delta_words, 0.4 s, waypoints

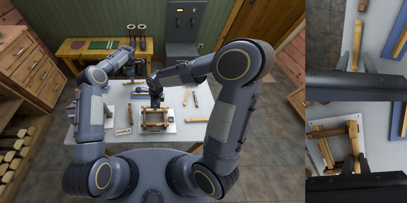R 15 603 362, 0 100 0, 3 0 100, 16. L -148 645 624, 0 100 0, 12 0 -99, 35. Base. Camera 693, 0 83 55, 100 0 0

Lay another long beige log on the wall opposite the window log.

R left 3 down 4 near 6 ccw 2 close 16 L right 0 tipaway 0 B500500500
